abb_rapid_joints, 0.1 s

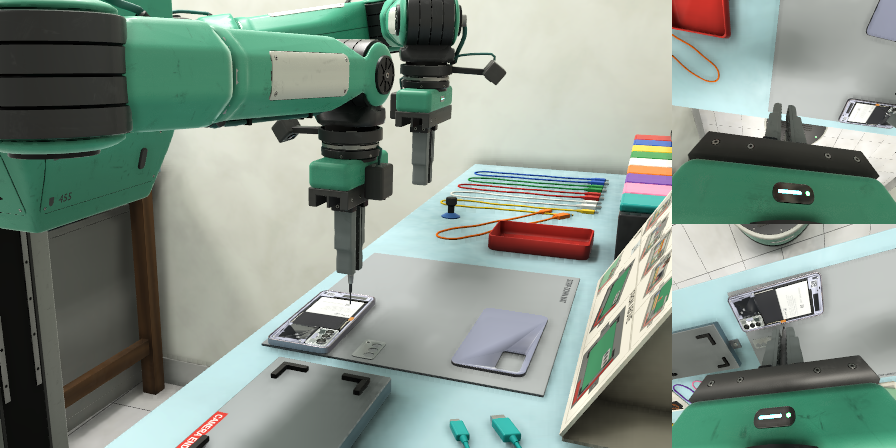R joints 94 26 -94 109 -88 87 86, 509 -42 77, 0 0 -100, 5 100 0, 8. L joints 102 47 -95 114 99 -90 66, 521 199 132, -1 0 -100, -1 -100 0, 8. Torso joints 525. Base. Camera 807 -787 337, -38 89 -26, 92 39 0
T_ROB_R: MoveAbsJ [93.8,25.8,-93.6,108.7,-87.6,87.1,85.6], vmax, fine, tool0;
T_ROB_R: g_MoveTo 8.4;
T_ROB_L: MoveAbsJ [101.5,47.0,-94.8,113.8,98.7,-90.4,65.9], vmax, fine, tool0;
T_ROB_L: g_MoveTo 8.3;
Set_torso [525.4];
Set_base [0.0,0.0,0.0];

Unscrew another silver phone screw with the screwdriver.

T_ROB_R: MoveAbsJ [93.5,21.3,-93.5,105.9,-87.6,86.8,112.2], vmax, fine, tool0;
T_ROB_R: g_MoveTo 0.0;
T_ROB_L: MoveAbsJ [101.4,47.0,-94.8,113.9,98.6,-90.3,65.9], vmax, fine, tool0;
T_ROB_L: g_MoveTo 9.2;
